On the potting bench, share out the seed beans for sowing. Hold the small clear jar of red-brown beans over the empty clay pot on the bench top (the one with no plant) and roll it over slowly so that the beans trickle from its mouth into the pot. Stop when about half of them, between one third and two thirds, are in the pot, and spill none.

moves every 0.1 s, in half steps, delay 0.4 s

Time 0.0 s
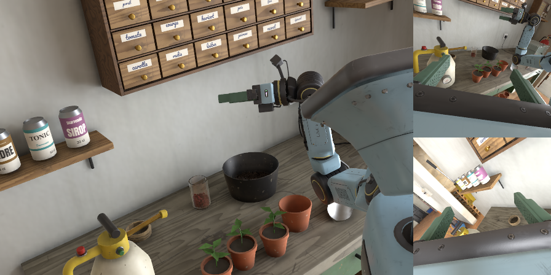C524 R498594514402506521522538590110e565664506 L470617375503507600600501497110e497674289

hold
R494500500
R483502499500502497500
R460506498500504492500
R439512499499504487500
R422524504501506483500
R412542510501510477500
R418562520500512473500
R433580531500510473500
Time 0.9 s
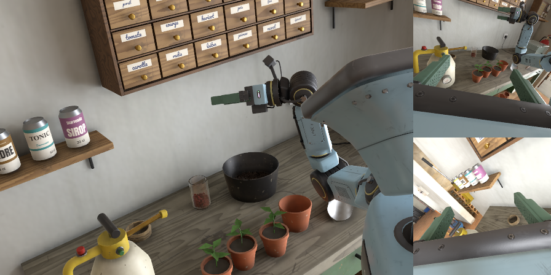C524 R493595513403509522524537590110e565662507 L470617375503507600600501497110e497674289

R453592540500510473500
R470598547501510475500
R485602549500510476500e510522493
R496604549500510476500
R506602551500510476500
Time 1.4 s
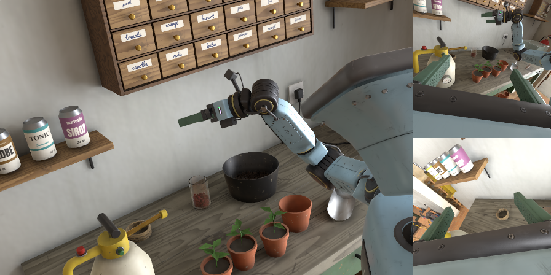C524 R472610519410531531540530587110e564654510 L470617375503507600600501497110e497674289

R515600552501510477500
R520598552500510479500
R524596553500508479500
R526596555501508477500
R530596554501510477500
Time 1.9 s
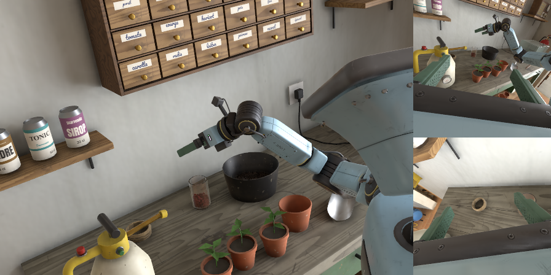C524 R469635531421549538553520583110e567659509 L470617375503507600600501497110e497674289

R530588551500510479500
R528576545499508482500
R523558534501506483500e504508496
R515538522501506489500
R508518512500504494500
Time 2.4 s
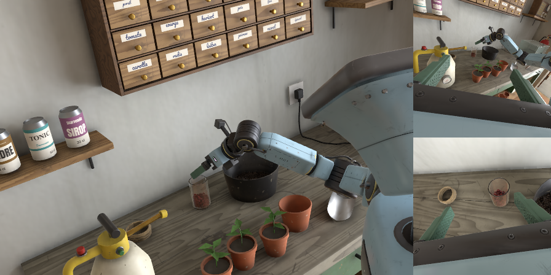C524 R476663546438564545563507577110e575662508 L470617375503507600600501497110e497674289

R504506504
hold
hold
R488510505499502499500
R478522512499504499500
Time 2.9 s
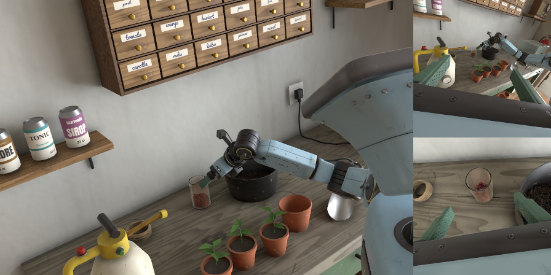C524 R481675553447571547567500574110e576664507 L470617375503507600600501497110e497674289

R465536521499506499500
R459546529499508499500
R459550532499508499500
R462550532
R467548532501502501500
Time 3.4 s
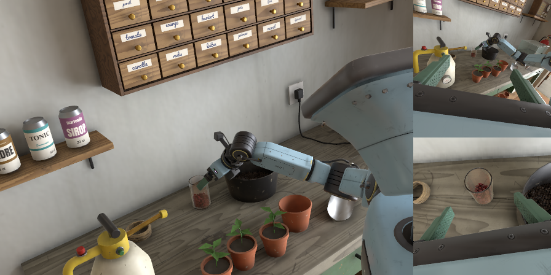C524 R478678555449571548568500573110e574664507 L470617375503507600600501497110e497674289

R470544530
R476536524
R482528519500500500489
R488518514
R493510507
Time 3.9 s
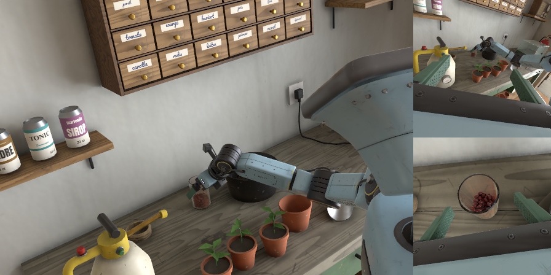C524 R468689563452572550572500570110e561666504 L470617375503507600600501497110e497674289

R497504503
hold
hold
R500500500500500500460
R500500500500500500460
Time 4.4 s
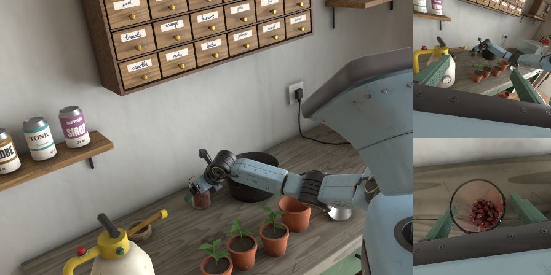C524 R464696567452572550572500570099e554666502 L470617375503507600600501497110e497674289

R500500500500500500460
R500500500500500500470
hold
hold
hold
hold
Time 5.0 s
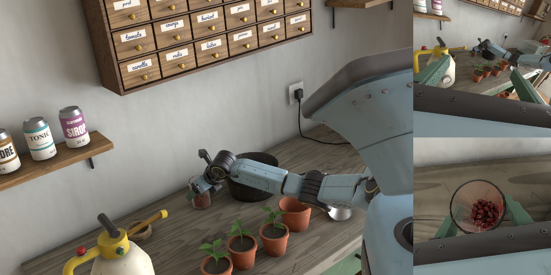C524 R464696567451572550572500570068e554666502 L470617375503507600600501497110e497674289

R503490497
R506478495
R515456487
R527438476
R541428465e549494518
R553424457
R566430453
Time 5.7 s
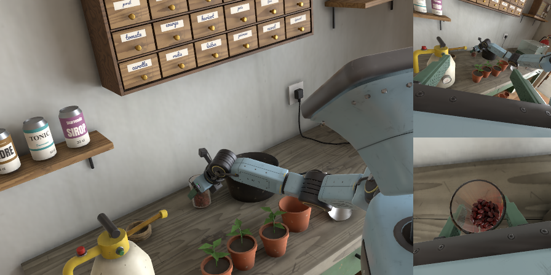C524 R464695567452572550572500570063e555666502 L470617375503507600600501497110e497674289

R573438452
R581448453e577490511
R586456454e575502499
R591464457e570518488
R595470462
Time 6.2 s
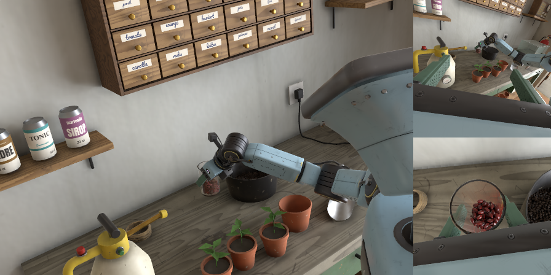C524 R476677558451572550572500570063e569664507 L470617375503507600600501497110e497674289

R601480465
R603486471500498500500
R604492475499494499500
R606496477499490499500
R606502479501486499500
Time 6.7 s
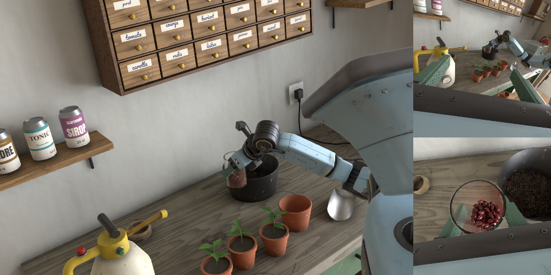C524 R499666546451572550571500570063e589666506 L470617375503507600600501497110e497674289

R605508485501486499500
R605514491500484500500
R604518495499482499500
R593518499500482500500
R578516499500486500500
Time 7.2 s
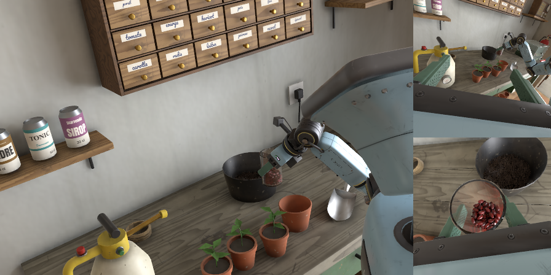C524 R523664539448572546567501574063e604678493 L470617375503507600600501497110e497674289

R555514501500490500500
R534510502500492500500e525498483
R514504501e519494491
R506500500
hold
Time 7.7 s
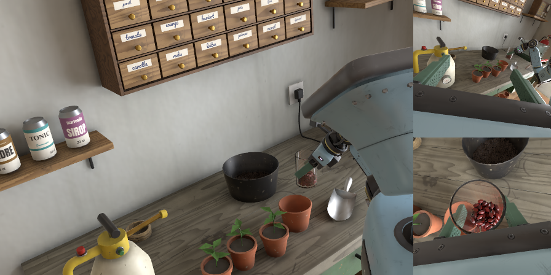C524 R549668537442572538555500584063e615685478 L470617375503507600600501497110e497674289

R500500500
hold
hold
hold
R499500501501498499500
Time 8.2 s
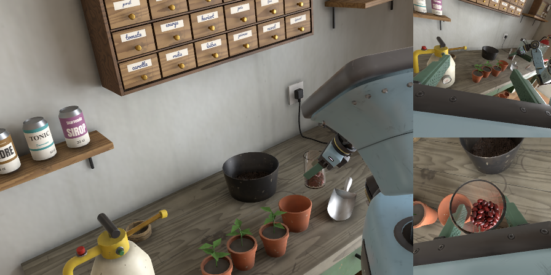C524 R556670537440572536551500586063e619685476 L470617375503507600600501497110e497674289

R496500504505492493500
R491500505509484489500
R485500508512478486500
R483500511515474484500
R481502512518472484500
R481502509521470484500
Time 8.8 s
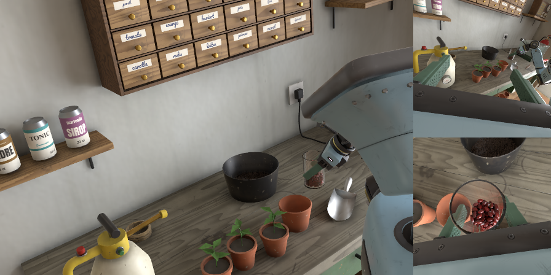C524 R555670538441573535548497588063e619684476 L470617375503507600600501497110e497674289

R483500508522470485500
R481500506520472487500
R480500505522472488500
R480502505523472487500
R480500502525474488500
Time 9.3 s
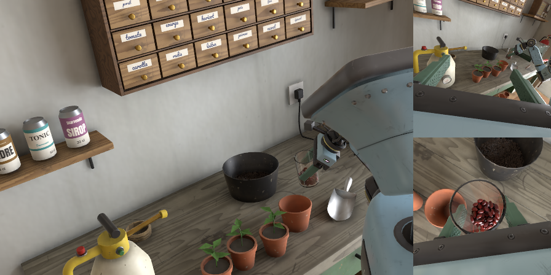C524 R550671540444576532522477595063e620679482 L470617375503507600600501497110e497674289

R480500502526474490500
R482500501526474493500
R480500499526474493500
R482502498527474494500
R482500498530476494500
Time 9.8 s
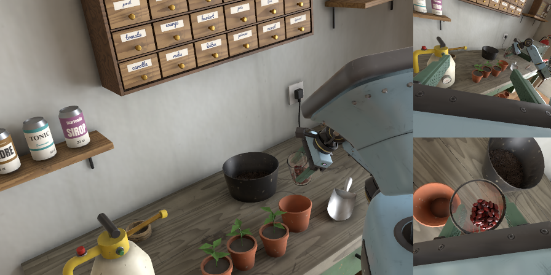C524 R545672542444576533497458591063e621675485 L470617375503507600600501497110e497674289

R485500495530476497500
R483502494530476497500
R485502495531478499500
R485502492531480499500
R486502491533480500500
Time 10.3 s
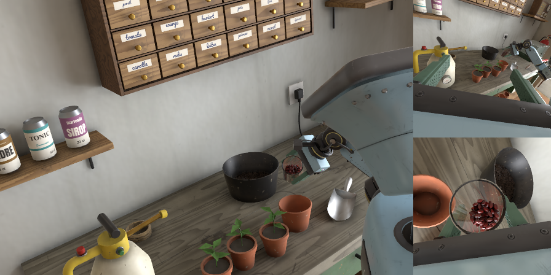C524 R539672542440570539472436571063e623675484 L470617375503507600600501497110e497674289

R489502491532482503500
R490504492534484504500
R493506493535486506500
R495506491535490506500
R499504493534496504500
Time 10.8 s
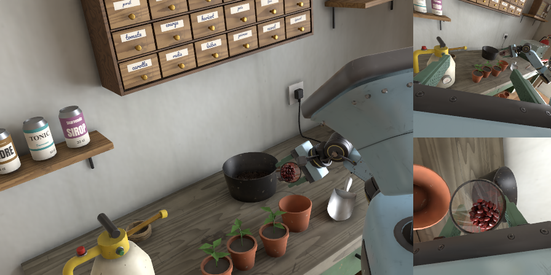C524 R535673540432558546459419542063e625678478 L470617375503507600600501497110e497674289

R502506493531498504500
R502506493528498504500
R500500494525500504500
R500496494522500504500
R502492496520500504500
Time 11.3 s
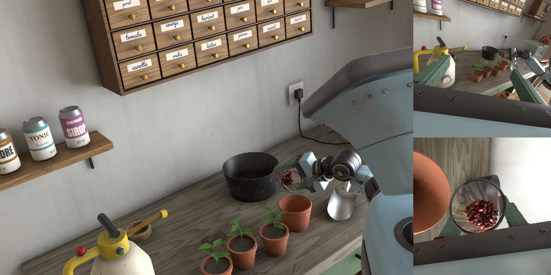C524 R534675538426539555460409511063e628684466 L470617375503507600600501497110e497674289

R502492496517500504500
R502492496515500502500
R500492494514500503500
R502494496514500503500
R500494497513500502500
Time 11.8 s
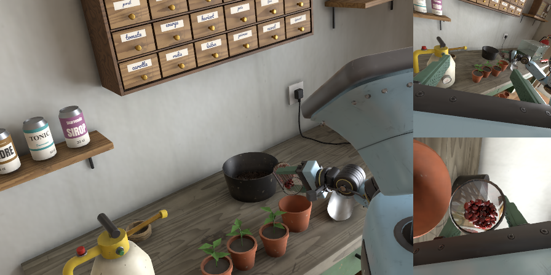C524 R534674537425525561463407493063e628688457 L470617375503507600600501497110e497674289

R500494497511500501500
R500494497510500502500
R502496496510500502500
R502496496510500502500
R500496497510500502500
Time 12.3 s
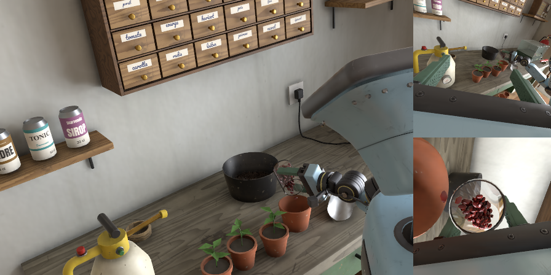C524 R534673536424515564465408481063e628689453 L470617375503507600600501497110e497674289

R500496497507500502500
R500496497507500502500
R500496497507500502500
R501498499507500502500
R501496499506500500500
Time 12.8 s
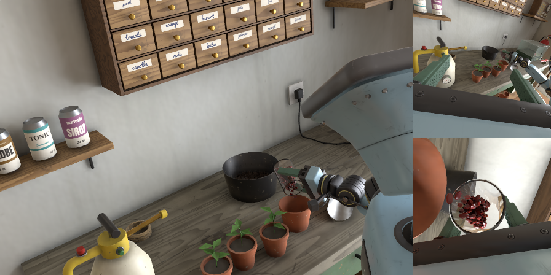C524 R535672535424508565466410473063e629689450 L470617375503507600600501497110e497674289

R500496497506500500500
R500496497507500502500
R500496497507500502500
R500498497507500502500
R500496497507500502500
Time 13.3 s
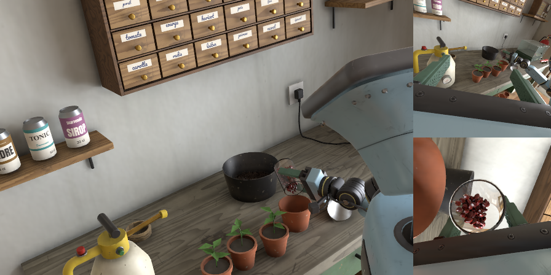C524 R535671534424504565467411467063e629689449 L470617375503507600600501497110e497674289

R500498497506500500500
R500496497506500500500
R501498499506500500500
R501500501497500500500
R498504504490500498500
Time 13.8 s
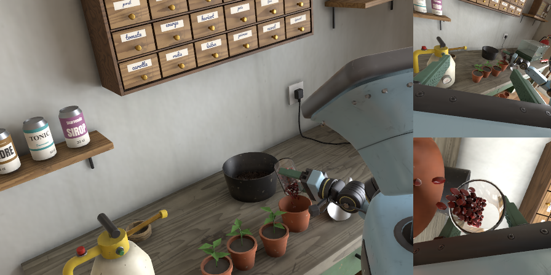C524 R535670533424499565468413462063e629689447 L470617375503507600600501497110e497674289

R498504507485500498500
R498506507479500498500
R498508507476500497500
R498508507478500496500
R500508506482500495500
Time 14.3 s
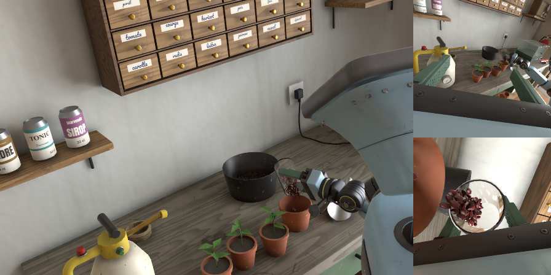C524 R535671534424501565468413464063e629689448 L470617375503507600600501497110e497674289

R498504504487500498500
hold
R500500500
hold
hold
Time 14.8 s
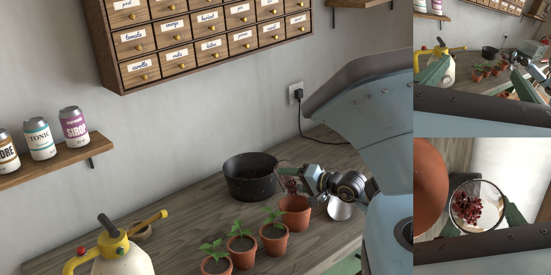C524 R534673536425516564465408481063e628689452 L470617375503507600600501497110e497674289

hold
R500502500496500498500
R500504503489500497500
R500506506479500498500
R498510507472500496500
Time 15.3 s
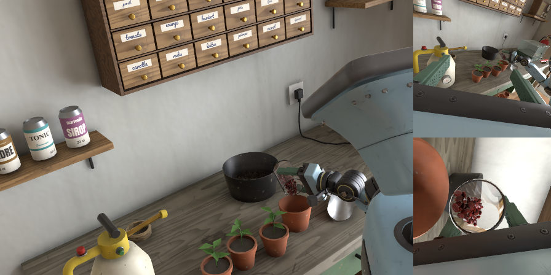C524 R534673536425517563465408483063e628689453 L470617375503507600600501497110e497674289

R497506508468500494500
R500498508464500493500
R500494508462502494500
R501492507465504494500
R503492506466508496500
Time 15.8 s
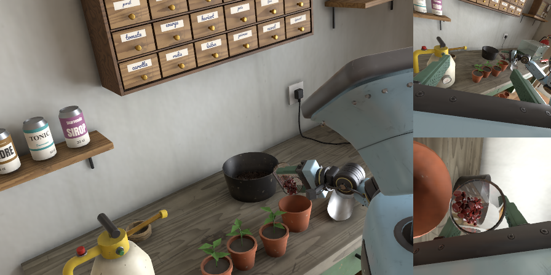C524 R534675537425530559462407499063e628688458 L470617375503507600600501497110e497674289

R507492507466512496500
R510492508468514497500
R511494506468516497500
R512496508469518499500
R508494506470520500500
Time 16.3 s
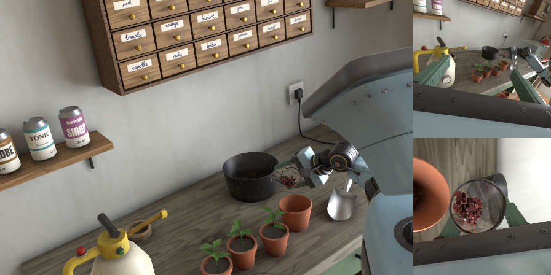C524 R535674539429552548459414531063e626682472 L470617375503507600600501497110e498674289

R487490498470520503500
R461486487469518504500
R432482478469516507500
R412482475468516510500
R402482473468516510500
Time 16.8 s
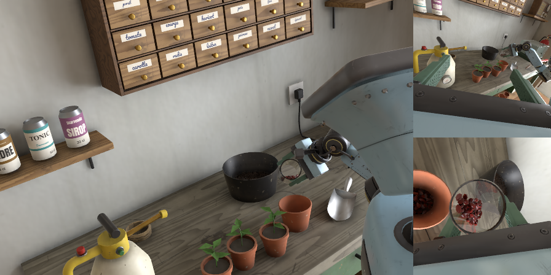C524 R537672541437566542466429561063e623677481 L470617375503507600600501497110e498674289

R401486471468516510500
R402490470468516510500
R405494470467516511500
R409500472467516511500
R413508473467514511500
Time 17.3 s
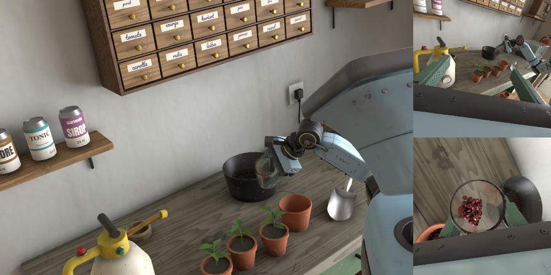C524 R516668535438572530481449584063e610671496 L470617375503507600600501497110e498674289

R420518475468514510500
R427528477468516510500
R434542479467516511500
R443554482470514511500
R460572485478510509500e477546481
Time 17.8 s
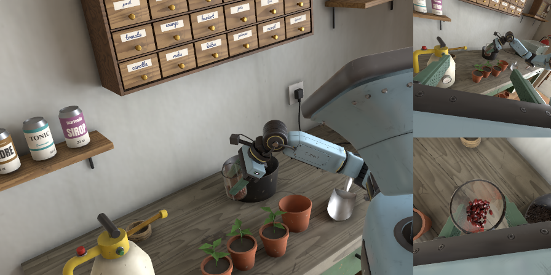C524 R492668528435574518498475597063e595662507 L470617375503507600600501497110e498674289

R475582490
R486574494
R494556497
R499542499
R501530499
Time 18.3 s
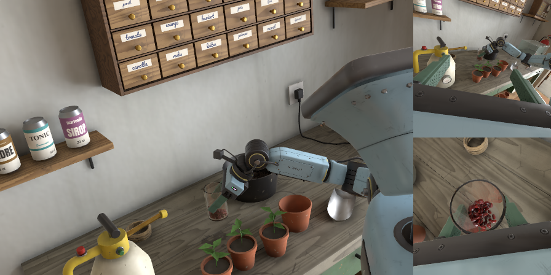C524 R478680524432572508510498599063e586664507 L470617375503507600600501497110e497674289

R500518500
R500510500
R500504500
R500500500497500500500
hold
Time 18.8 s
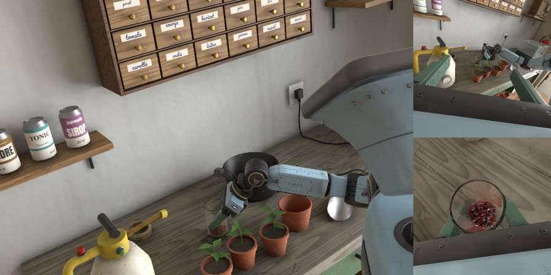C524 R476696523431572508510499599063e586671503 L470617375503507600600501497110e497674289

R501500499500500500500
hold
hold
R500500500
R500502500500500500525
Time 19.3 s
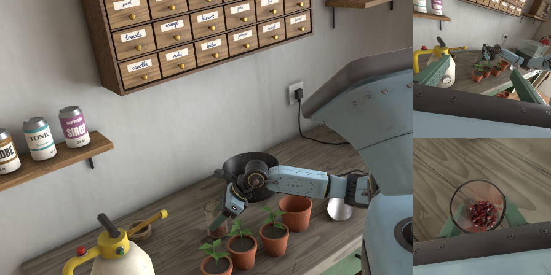C524 R476696523431572507510500599063e586671503 L470617375503507600600501497110e497674289

hold
hold
R499500501
R500498500500500500522
R507492499
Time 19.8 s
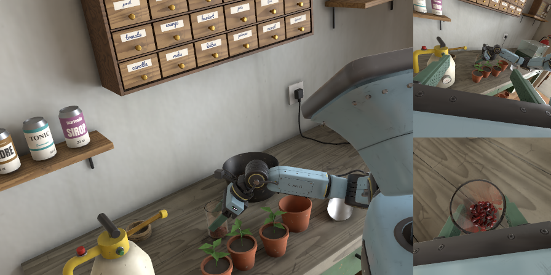C524 R476697523431572508510500599072e586671503 L470617375503507600600501497110e497674289

R514484498
R527470497
R540454496
R550438495
R554426494
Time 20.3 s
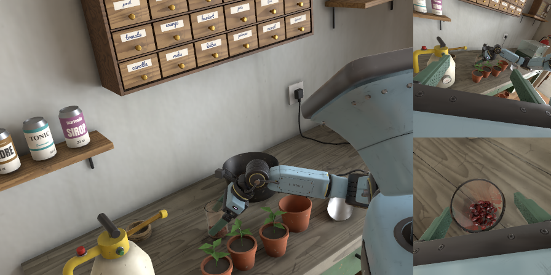C524 R477696523431572508510500599110e586671503 L470617375503507600600501497110e497674289

R554420494
R550418495
R543426496
R533438497
R521456497
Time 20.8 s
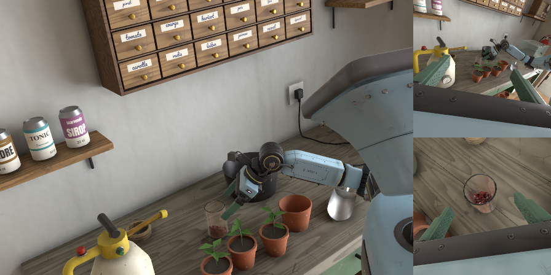C524 R489680522431572508511500599110e595667504 L470617375503507600600501497110e497674289

R511472498
R506488500
R501496501
hold
hold
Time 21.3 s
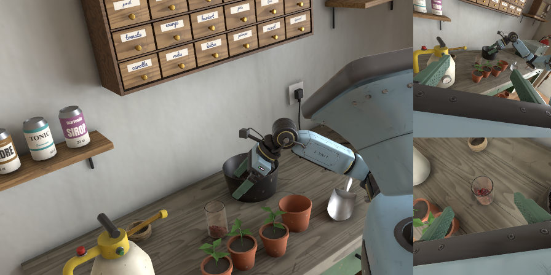C524 R498664520431572508511500599110e599664505 L470617375503507600600501497110e497674289

hold
hold
hold
hold
hold
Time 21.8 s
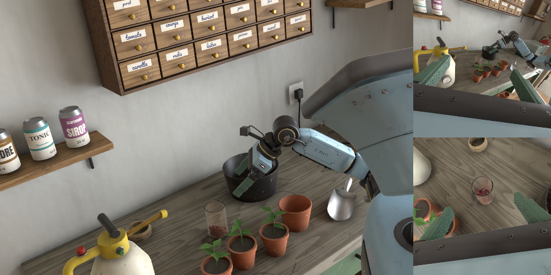C524 R498663521431572507511500599110e599664505 L470617375503507600600501497110e497674289

hold
hold
hold
hold
hold
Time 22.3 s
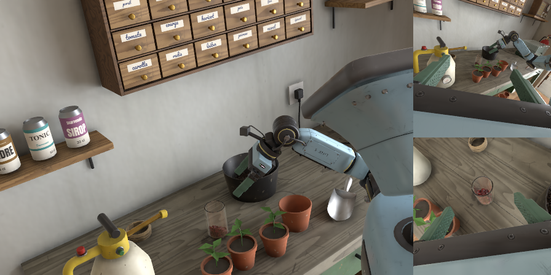C524 R498663521431572507511500599110e599664505 L470617375503507600600501497110e497674289

done
